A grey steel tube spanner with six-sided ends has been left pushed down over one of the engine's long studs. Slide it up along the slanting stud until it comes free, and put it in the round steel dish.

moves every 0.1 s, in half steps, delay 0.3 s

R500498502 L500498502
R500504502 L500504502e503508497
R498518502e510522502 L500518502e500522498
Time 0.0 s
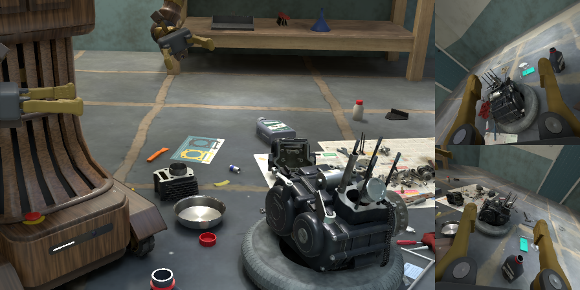C523 R440573477593507535536495407100e353508430 L486575571538507408413535466100e480503650

R498536502e510540502 L500536502e498540502
R498550502e510554502 L500550502e498554502
R500554502e510560502 L500556502e502558498
R500548502e508554502 L498548502e508552494
R500530502 L498532500e508536494
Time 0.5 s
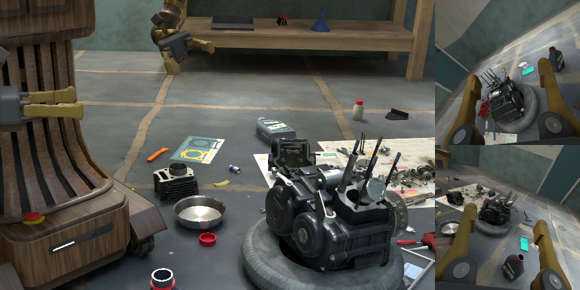C523 R440576476593507535536495407100e353511430 L486577571538507408413535466100e480506650

L498514500e505518495
hold
L500500502
hold
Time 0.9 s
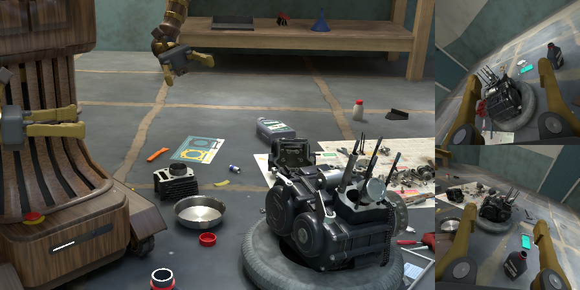C523 R440584477593507536536495407100e353519430 L486586571538507408413535466100e480514650

hold
E342500
hold
hold
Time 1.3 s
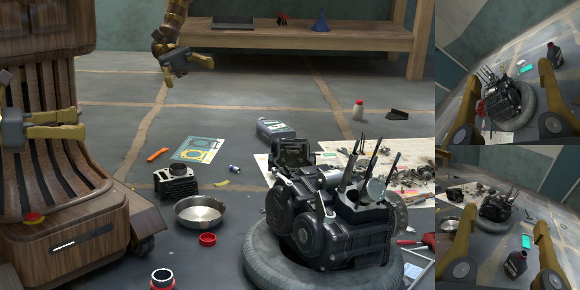C523 R440585476593507535536495407100e353520430 L486586571538507408413535466100e480515650

hold
hold
hold
L507502496505496503500
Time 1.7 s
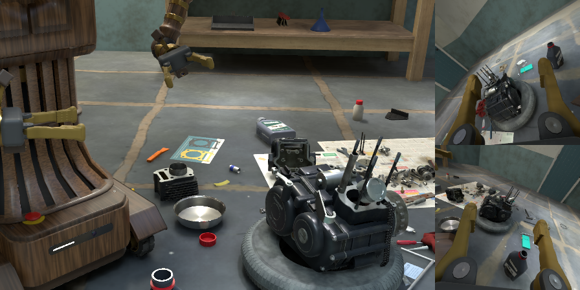C523 R440585477593507535536495407100e353520430 L486586571538507408413535466100e480515650

L518506490513492506500
L534510482522486514500
L545514476527482518500
L551518470533478523500
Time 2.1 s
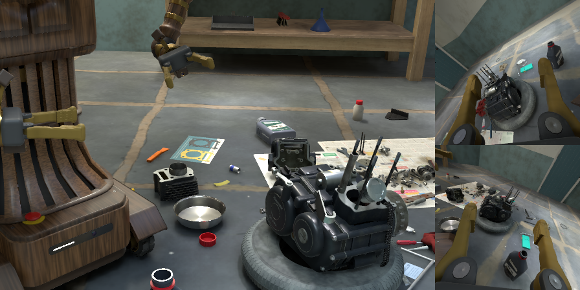C523 R440585477593507535536495407100e353520430 L486587571539509408413535466100e480514650

L555520469536476524500
L560520465536476526500
L564520464536476526500e550458436
L569520462534476526500e542462443
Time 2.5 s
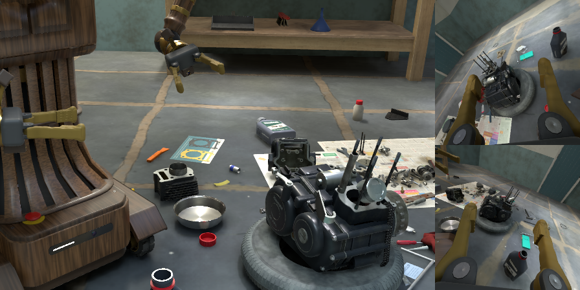C523 R440585477593507535536495407100e353520430 L494589566547527416413531462100e488509643

L575522460534474526500e540466438
L584524455533474529500
L591526446529472530500
L601526438525472530500
